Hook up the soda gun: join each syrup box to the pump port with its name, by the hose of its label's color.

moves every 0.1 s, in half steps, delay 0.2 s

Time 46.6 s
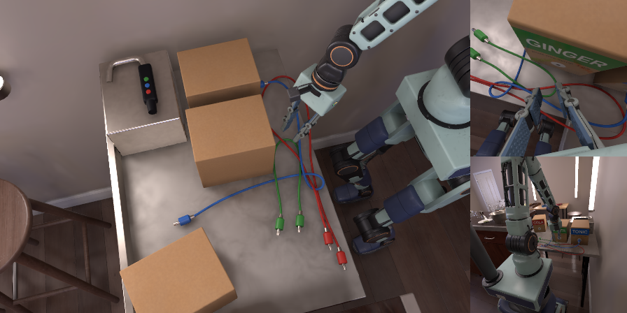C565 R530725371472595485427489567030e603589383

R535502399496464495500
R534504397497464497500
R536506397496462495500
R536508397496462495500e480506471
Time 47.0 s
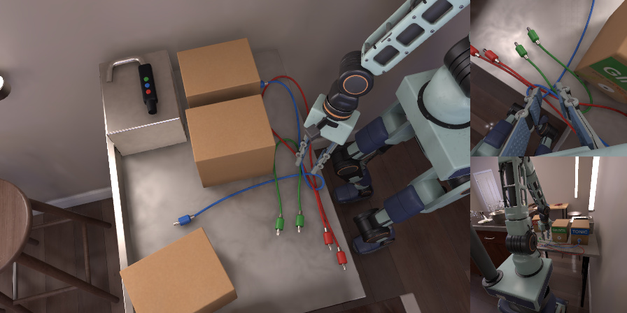C565 R538726348480595477411492544030e603589379

R535508399496462495500
R536510397498462494500
R535510399499462496500
R535510399497462497500
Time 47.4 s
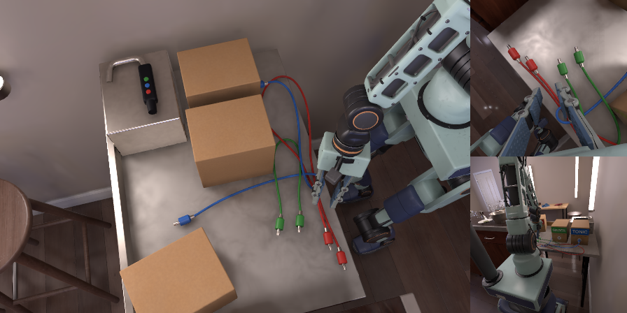C565 R545727328490595471402496520030e600590374

R533510406496466495500
R527510424499472496500
R521506443499480498500
R510502470497490499500
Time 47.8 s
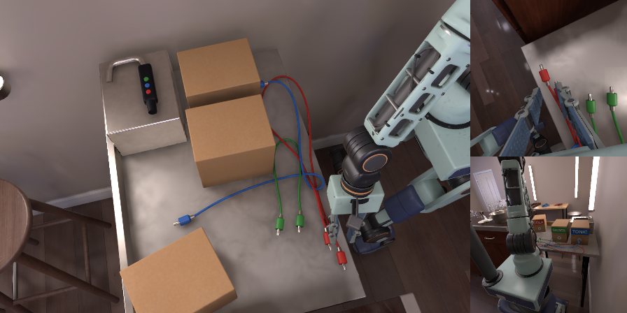C565 R553730305502595470400499490030e592595364

hold
hold
hold
R496518500
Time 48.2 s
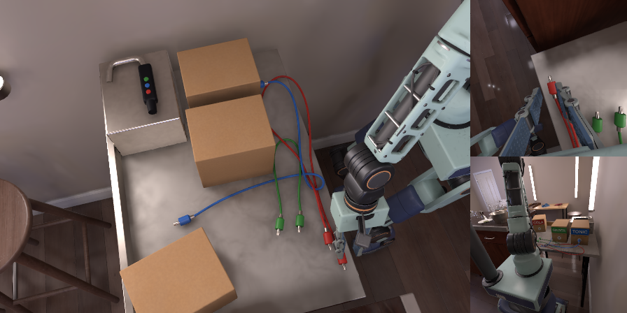C565 R554730302504595469401500486030e591596363

R490534497
R490540497
R496538500
R498536501
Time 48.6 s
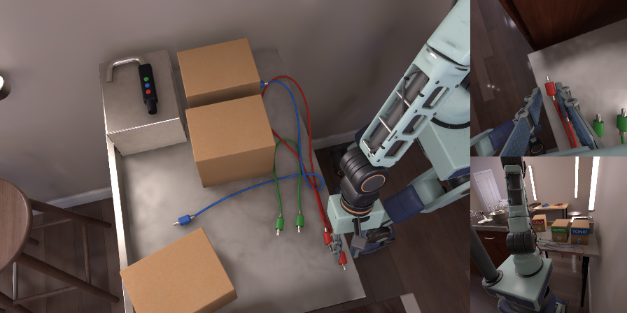C565 R553735301504595469401500486030e587598361

R498530501
R500518500
hold
hold
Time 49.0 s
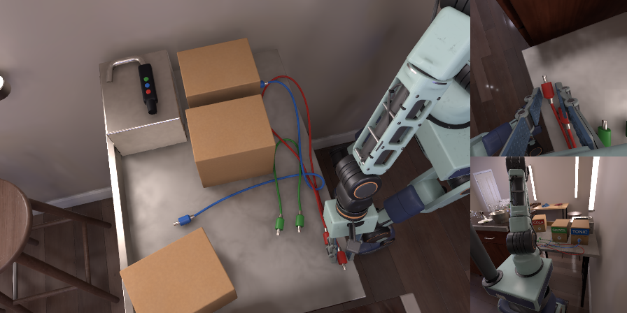C565 R553743301504595469401500486030e581602359

R500502500500500500471
hold
hold
hold
hold
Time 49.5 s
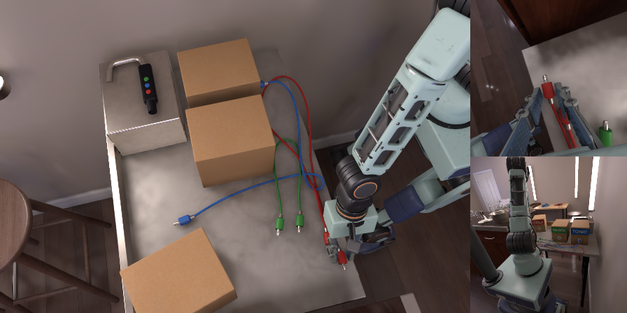C565 R553743301504595469401500486024e580602359

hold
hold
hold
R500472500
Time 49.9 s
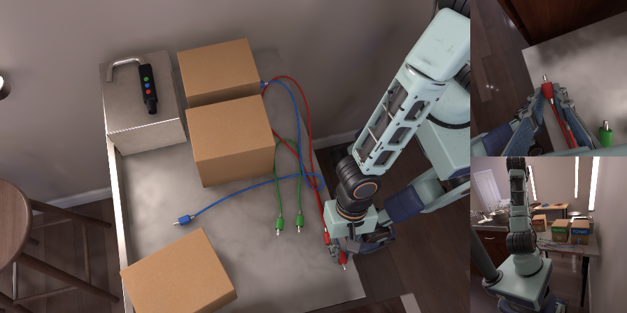C565 R553743301504595469401500486020e580602359

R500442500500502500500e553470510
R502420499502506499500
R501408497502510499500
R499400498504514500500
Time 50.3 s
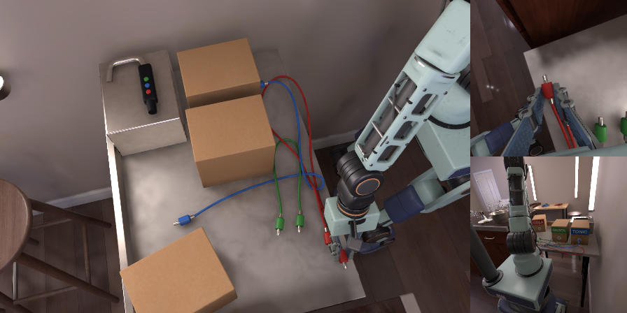C565 R553734301504595469401500487021e590597361

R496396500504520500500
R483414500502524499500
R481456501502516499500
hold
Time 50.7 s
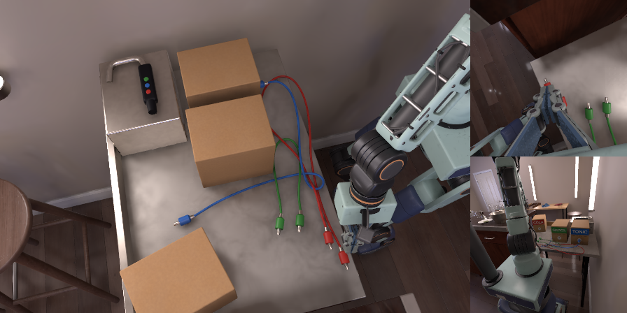C565 R552712301499596471400499500000e604590369

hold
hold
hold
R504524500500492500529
